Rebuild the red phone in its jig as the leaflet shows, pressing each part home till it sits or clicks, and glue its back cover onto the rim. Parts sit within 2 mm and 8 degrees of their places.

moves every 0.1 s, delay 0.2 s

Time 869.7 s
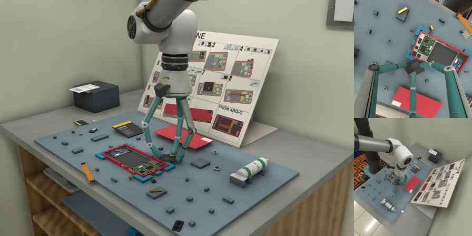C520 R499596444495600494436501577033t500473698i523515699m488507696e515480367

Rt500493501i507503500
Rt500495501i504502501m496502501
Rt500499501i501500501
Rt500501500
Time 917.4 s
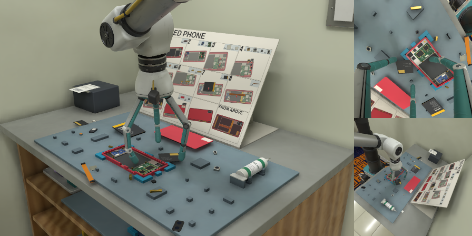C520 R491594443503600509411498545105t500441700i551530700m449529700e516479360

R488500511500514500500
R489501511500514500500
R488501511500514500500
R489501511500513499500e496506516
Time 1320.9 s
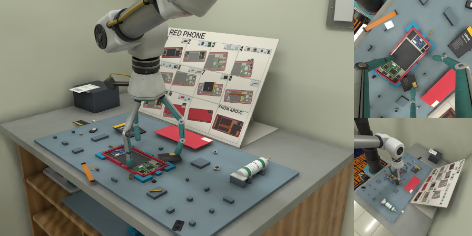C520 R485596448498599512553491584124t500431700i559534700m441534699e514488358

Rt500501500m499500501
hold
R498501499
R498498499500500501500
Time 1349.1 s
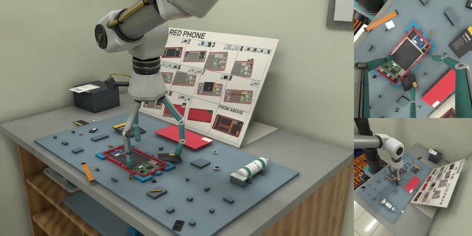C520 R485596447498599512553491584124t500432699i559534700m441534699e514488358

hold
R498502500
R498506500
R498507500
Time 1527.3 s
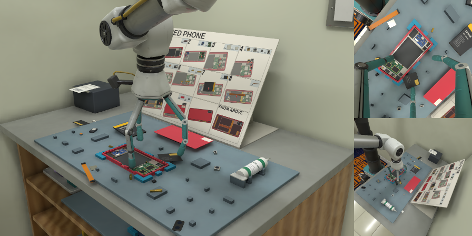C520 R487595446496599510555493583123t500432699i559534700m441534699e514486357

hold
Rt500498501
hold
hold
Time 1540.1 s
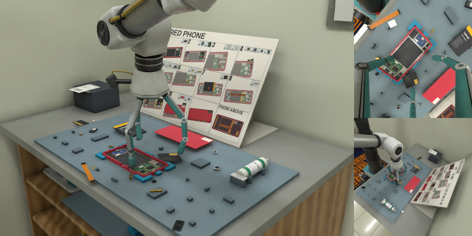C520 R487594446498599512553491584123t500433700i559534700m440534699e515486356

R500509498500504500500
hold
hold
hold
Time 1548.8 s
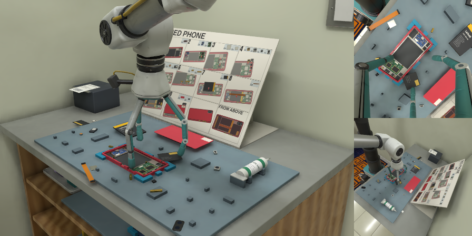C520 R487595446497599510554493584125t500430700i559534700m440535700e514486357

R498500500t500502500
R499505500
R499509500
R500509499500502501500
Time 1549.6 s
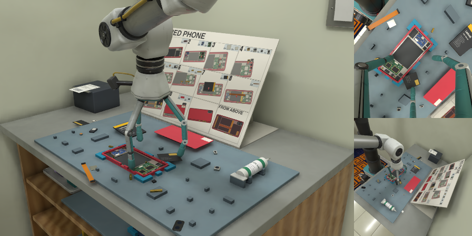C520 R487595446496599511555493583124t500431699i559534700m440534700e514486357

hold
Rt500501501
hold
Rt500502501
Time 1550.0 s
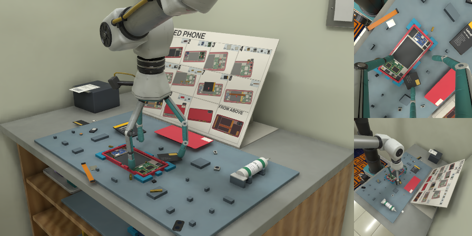C520 R487596446496599510556494582124t500431699i559534700m441534700e514486357

hold
hold
Rm500500499
hold
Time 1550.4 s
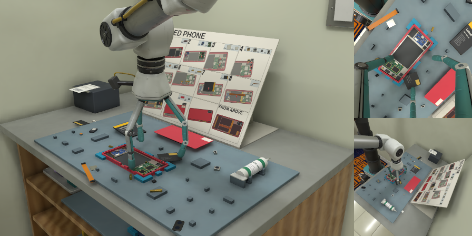C520 R487595446496599510556494582124t500431699i559534700m441534700e514486357

hold
hold
Rt500502501
hold
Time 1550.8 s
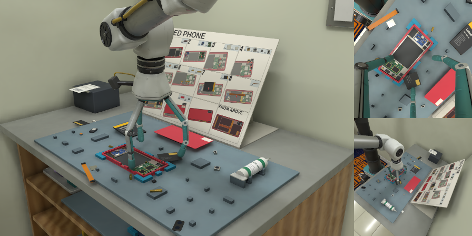C520 R487595446496599510556494582124t500431699i559534700m441535699e514486357

hold
Rm500499501
hold
Rt500503501
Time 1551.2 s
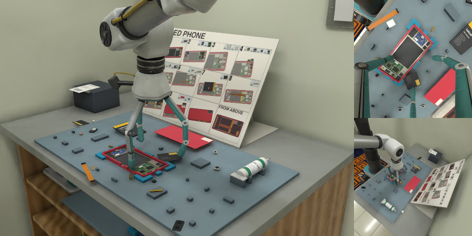C520 R487595446497599510556494582124t500431700i559534700m441535699e514486357

hold
hold
R497500500502498499500
R496496500502496499500
R497495500t500503500m501499500
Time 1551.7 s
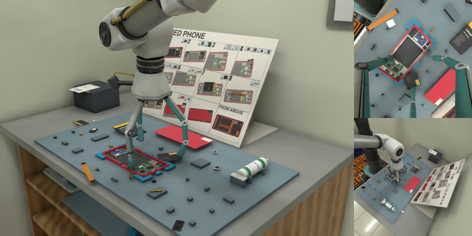C520 R487595446497599510556493582124t500431700i559534700m441534699e514486357

Rm502499500
hold
R498500500t500498500m501500500
R498505500m500501500
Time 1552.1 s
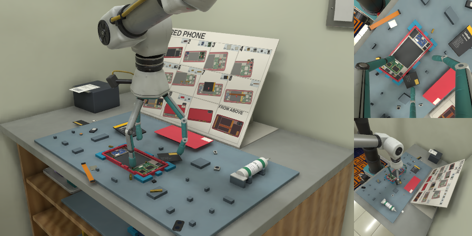C520 R487594446497599512553492584122t500434700i559534700m441534700e514486356

R498509500
R499510499499502500500
R500509498500504500500
Rt500499500
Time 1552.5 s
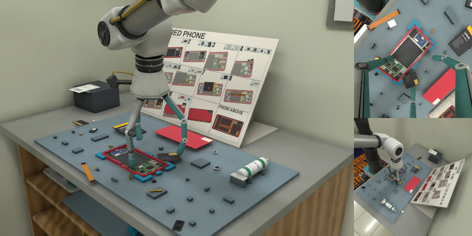C520 R487595446497599512553492584123t500432699i559534700m441534700e514486356

R500508498501503499500
hold
hold
hold
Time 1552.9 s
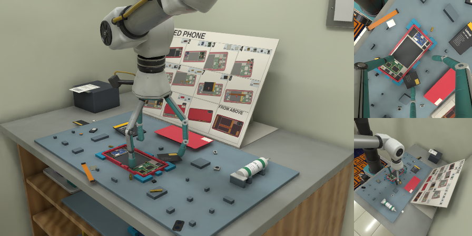C520 R487595446496599510556494583123t500432699i559534700m441534700e514486357

hold
Rt500499501
hold
hold
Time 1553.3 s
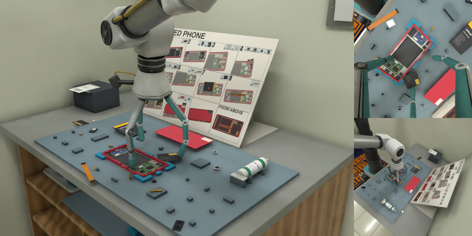C520 R487595446496599509556494582123t500432699i559534700m441534700e514487358

hold
hold
hold
Rt500499501
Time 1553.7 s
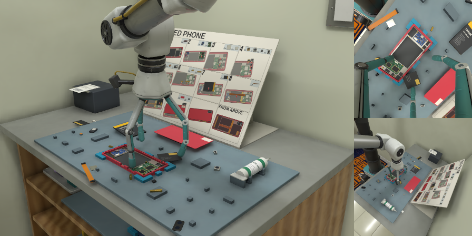C520 R487595446496599509556494582123t500432699i559534700m441534700e514486358

hold
hold
hold
hold
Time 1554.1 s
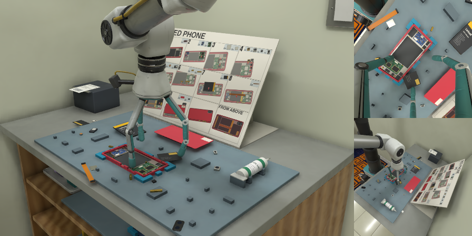C520 R487595446496599509556494582123t500432700i559534700m441534700e514486358

hold
hold
R497506498
R496502498503498498500
R495497499503496498500
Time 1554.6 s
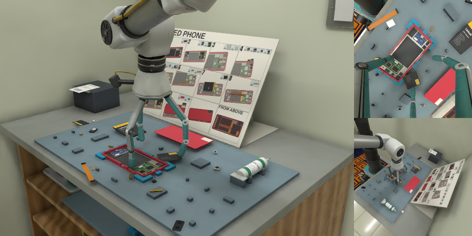C520 R487595446496599509556494582124t500431700i559534700m441534700e514486358

R496496499
R497497499502498498500
Rt500501500
R498501500t500501499
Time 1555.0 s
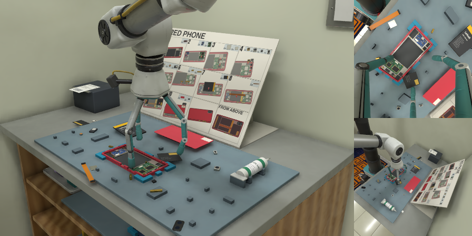C520 R487594446497599511554492584124t500431700i559534700m441534700e514486357

R498505500
R498509500500500501500
R500509499500502501500
R501509498500504501500
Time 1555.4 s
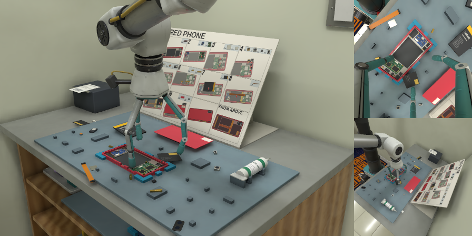C520 R487594446498599512553491584123t500432699i559534700m441534700e514486356

hold
R499507498501503499500t500500501
hold
hold
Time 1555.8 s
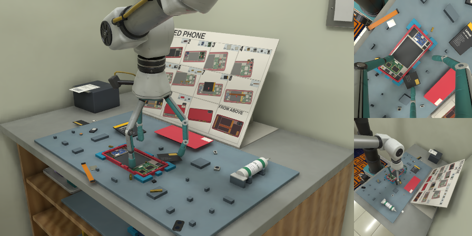C520 R487595446496599510556494583124t500432699i559534700m441534700e514487357

R498507499
Rt500500502
hold
hold
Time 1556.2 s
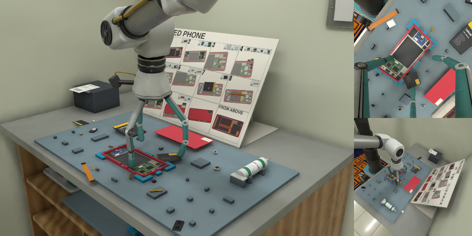C520 R487595446496599510556494582123t500432699i559534700m441534700e514487357

hold
hold
hold
Rt500499500
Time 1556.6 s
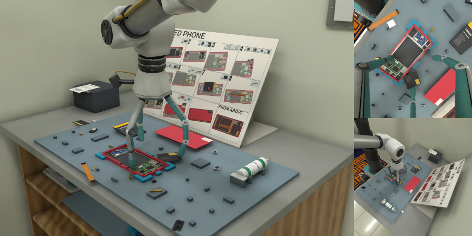C520 R487595446496599509556495582123t500432700i559534700m441534700e514487357

hold
hold
hold
hold
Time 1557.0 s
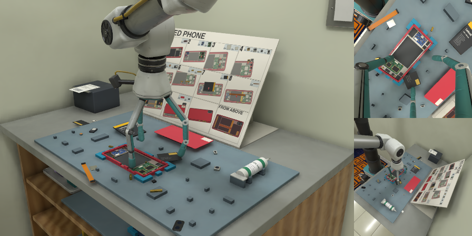C520 R487595446496599509556495582124t500431700i559534700m441534700e514487357

hold
hold
hold
hold
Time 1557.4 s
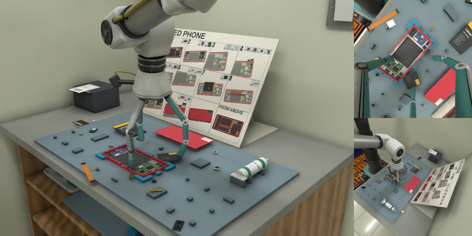C520 R487595446496599510556494582124t500431700i559534700m441534700e514487357

Rm499500500
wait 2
R497502499503498498500
R496497500503496497500e501497499
R496496500t500500501
Rt500499500
hold
R498500500t500500499
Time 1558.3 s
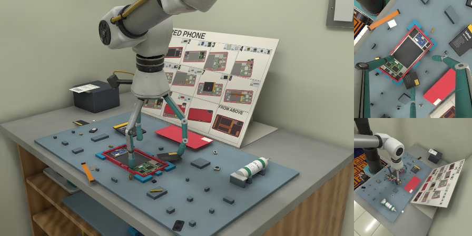C520 R487594446497599511553493584124t500431700i559534700m441534700e514486357

R498505500500500500500
R499509500500500501500
R500509499500502501500
R501509498500504500500
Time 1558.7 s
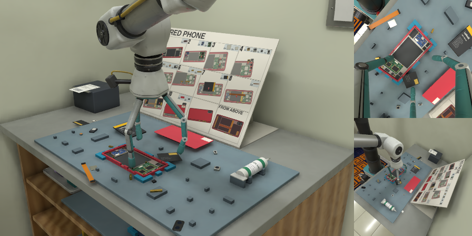C520 R487594446498599512553491584124t500431699i559534700m441534700e514486357

hold
R500508498501503499500t500501501
R499507498
hold
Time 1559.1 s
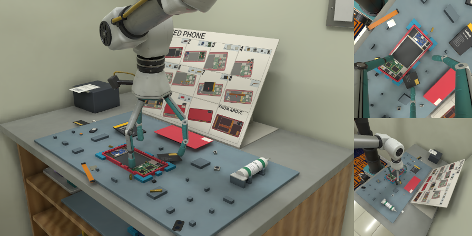C520 R487595446497599510555493583124t500431699i559534700m440534700e514486357

hold
Rt500501502
hold
hold
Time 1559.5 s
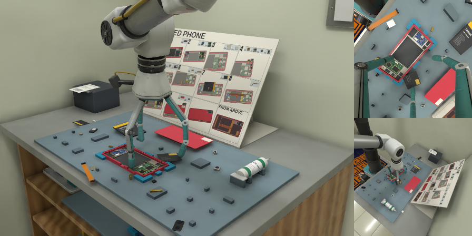C520 R487595446496599510556494582124t500431699i559534700m440534700e514486357

hold
hold
hold
Rt500501500
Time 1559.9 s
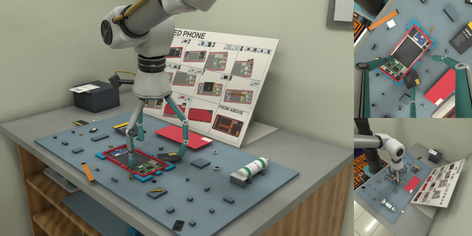C520 R487595446496599510556494582124t500432700i559534700m440534700e514486358

hold
hold
hold
hold
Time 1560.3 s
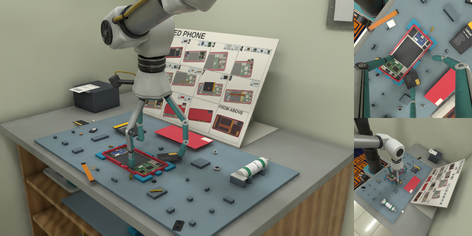C520 R487595446496599510556494582124t500432699i559534700m440534700e514486358

hold
hold
hold
R498506499m501500500
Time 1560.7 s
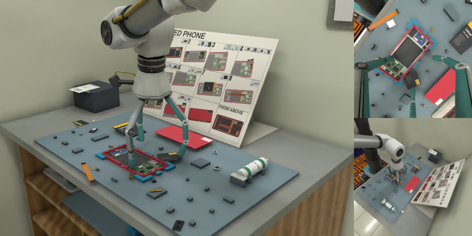C520 R487595446496599510556494582124t500431699i559534700m440534700e514486357

R497502499502498498500
R496497500503496498500t500501501
R496496500
R497497500502498498500
hold
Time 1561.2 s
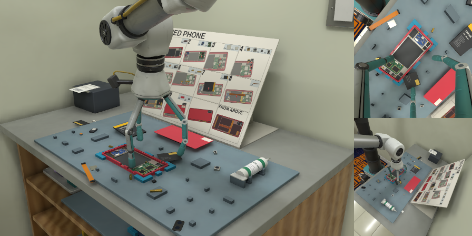C520 R487595446497599510554493584123t500432700i559534700m441534700e514486357

Rt500499499
R498504500
R499508500
R500510499500502501500
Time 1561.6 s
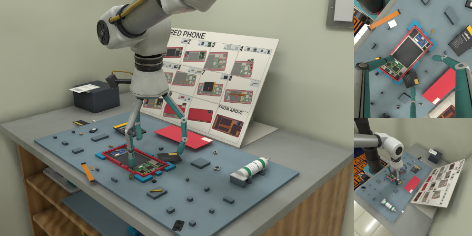C520 R487594446498599511553491584123t500432700i559534700m441534700e514486357

R501509498500504501500
hold
R500507498501503499500t500501501
hold
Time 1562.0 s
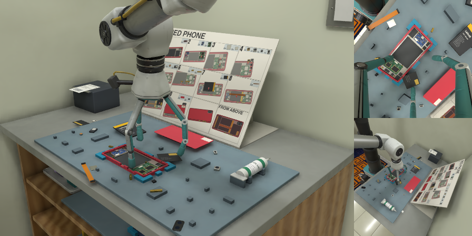C520 R487595446496599511555493583124t500431699i559534700m441534700e514486357

hold
hold
Rt500501502
hold
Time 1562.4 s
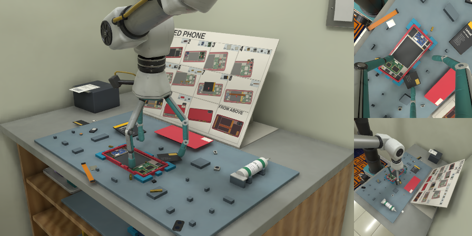C520 R487595446496599510557494582124t500431699i559534700m441534700e514487357

hold
hold
hold
hold
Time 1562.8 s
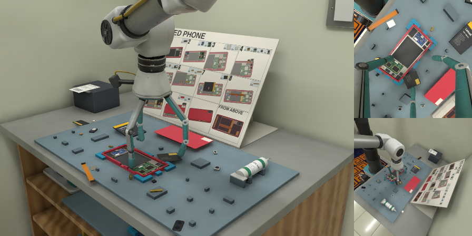C520 R487595446496599509557494582124t500431700i559534700m441534700e514486357

Rt500502500
hold
hold
R498507499
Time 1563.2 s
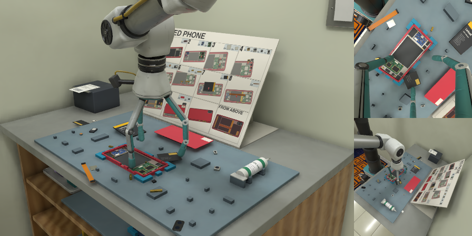C520 R487595446496599509557495582124t500431700i559534700m441534700e514486357

hold
hold
Rm499500500
hold
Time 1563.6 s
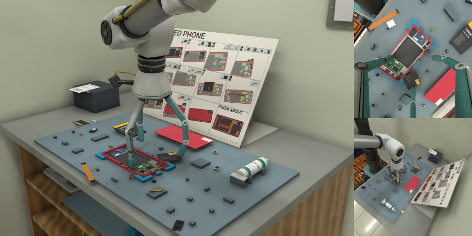C520 R487595446496599509557494582124t500432699i559534700m441534700e514487357

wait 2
R497501499503498498500
R496497500503496498500t500502501
R496496500
R497497500502498498500t500501501
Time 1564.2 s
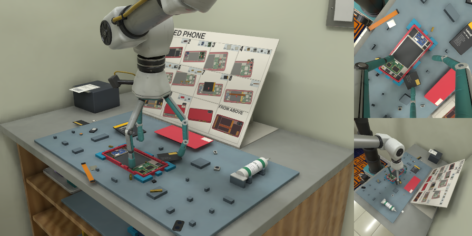C520 R487595446496599510556494583124t500432700i559534700m440534700e514487357

Rt500499500
hold
R499505500500500500500t500499499
R499509500
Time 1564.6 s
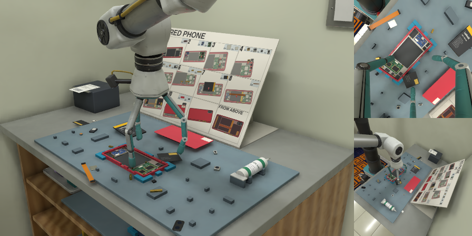C520 R487594446498599512553491584123t500433700i559534700m440534700e514486356

R500510499500502501500
R500509498500504500500
hold
R499508498501503499500t500500501
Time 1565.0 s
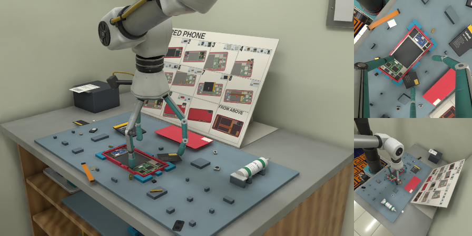C520 R487595446497599511554493584124t500432699i559534700m440534700e514487357

hold
Rt500499501
R498507499
hold
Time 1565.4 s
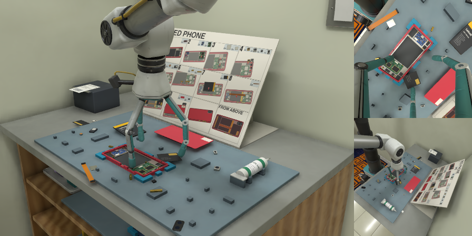C520 R487595446496599510556494582124t500432699i559534700m440534700e514487357

hold
Rt500499501
hold
hold
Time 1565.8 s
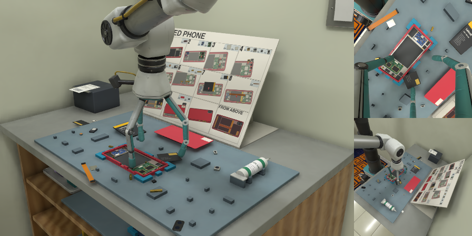C520 R487595446496599509556494582124t500432699i559534700m440534700e514487357

hold
Rt500498501
hold
hold
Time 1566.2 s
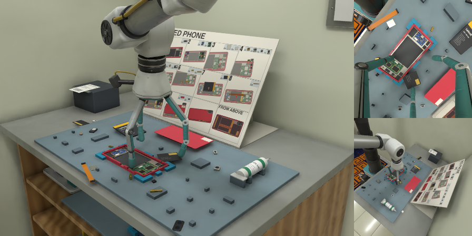C520 R487595446496599509556495582124t500432699i559534700m440534700e514487357

hold
hold
hold
hold
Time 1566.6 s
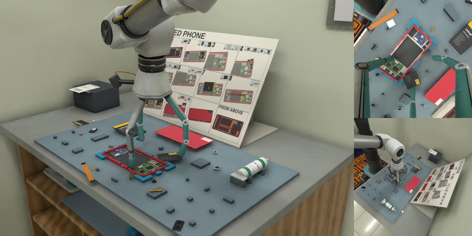C520 R487595446496599509556495582124t500432700i559534700m440534700e514487358

hold
R498506498
R497502499503498498500e500500499
R496497499503496497500
R496496500
hold
